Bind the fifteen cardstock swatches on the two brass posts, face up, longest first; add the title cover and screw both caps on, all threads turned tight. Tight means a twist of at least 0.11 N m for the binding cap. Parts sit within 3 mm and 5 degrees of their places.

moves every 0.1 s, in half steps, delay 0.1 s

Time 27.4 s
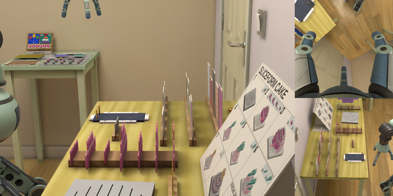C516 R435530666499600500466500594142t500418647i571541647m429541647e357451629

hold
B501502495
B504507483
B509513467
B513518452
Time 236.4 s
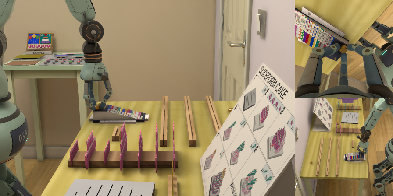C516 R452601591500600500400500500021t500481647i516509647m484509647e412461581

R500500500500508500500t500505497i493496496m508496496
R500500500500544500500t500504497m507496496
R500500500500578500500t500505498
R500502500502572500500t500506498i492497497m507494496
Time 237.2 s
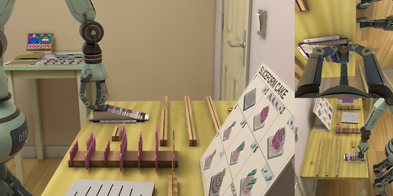C516 R452601591500600500428500570017t500483646i514508646m486509646e412461581

R500500500500606500500t500508496i489495495m510492494
R500500500500606500500
R500500498502606500500
R500500498502606500500
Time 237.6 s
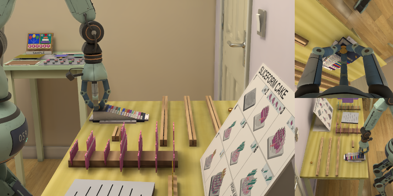C516 R452601591500600500499500600017t500483646i514508646m486508646e412461581

R500500500500604500500
R500500500500604500500
R500500500502604500500
R498500498502604500500
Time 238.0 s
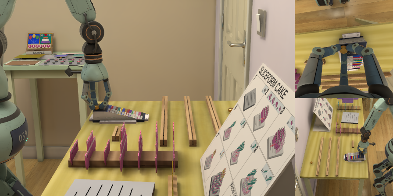C516 R452601591500600500570500571017t500483646i514508646m486508646e412461581

R498500498500606500500
R500500500500604500500
R500500500500604500500
R498500500502604500500
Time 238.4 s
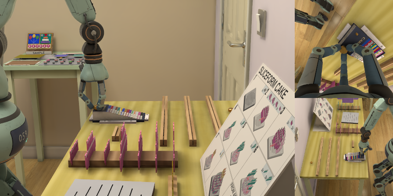C516 R452601591500600500600500500017t500483646i514508646m486508646e412461581

R498500500502604500500
R500500500500606500500
R500500500500606500500
R500498500500606500500
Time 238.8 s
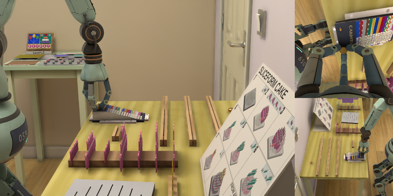C516 R452601591500600500570500429017t500483646i513508646m486508646e412461581

R500498500502606500500
R500500500502604500500
R500500500500606500500
R500500500500602500500
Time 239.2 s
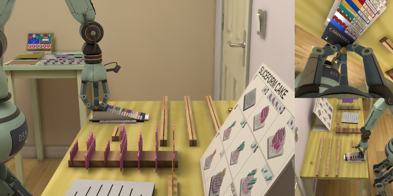C516 R452601591500600500498500400017t500483646i513508646m486508646e412461580

R500500500500604500500t500508497m510491494
R500498500500604500500
R500498500500596500500
R500500500500562500500
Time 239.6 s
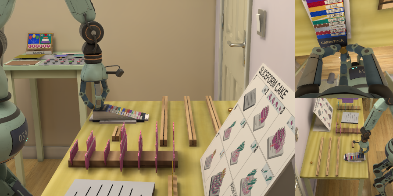C516 R452601591500600500429500430017t500482646i513508646m486507646e412461581

hold
hold
hold
R500498500t500504498i495497497m505496497
R500496500t500501500i499500500m501500500
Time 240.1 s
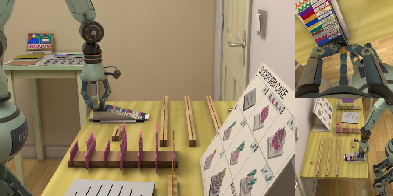C516 R452601591500600500417500444017t500482646i513508646m485507646e412461581

R500496500t500498500i502501500m498501500
R500496500500494500500t500496500i503502500m497502500
R500496500500456500500t500494500i506504500m494503500
R500498500500414500500i506504500m495503500
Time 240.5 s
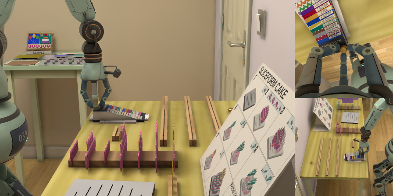C516 R452600591500600500421500439023t500479646i516509646m483509646e412461581

R500500500500396500500m496503500
R500500500500392500500i503501501
R500500500500392500500
R500500500500392500500
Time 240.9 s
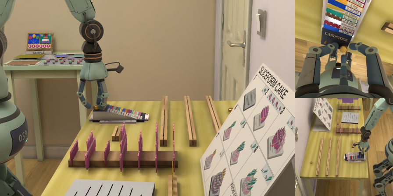C516 R452600591500600500486500401034t500475647i521512646m478512646e411461580

R500500500500392500500
R500500500498392500500
R500500500498392500500
R500502500500392500500
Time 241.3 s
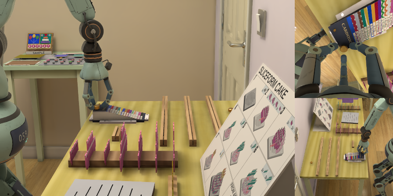C516 R452600591500600500562500421034t500475647i522512647m478512646e411461580

R500502500500392500500
R500500500500392500500
R500498500500394500500
R500500500498392500500
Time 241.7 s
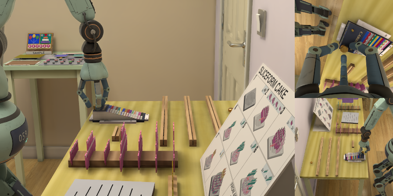C516 R452600591500600501600500491034t500475647i522512647m478512646e411461580

R500500500498390500500
R500500500500392500500
R500500500500394500500
R500500500498392500500
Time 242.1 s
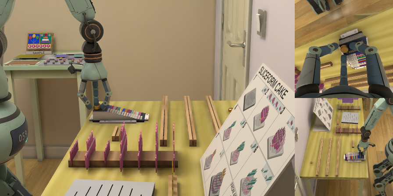C516 R452600591500600501575500566034t500475647i522512647m478512646e411461580

R500500500498390500500
R500500500500394500500
R500500500500392500500
R500500500498392500500
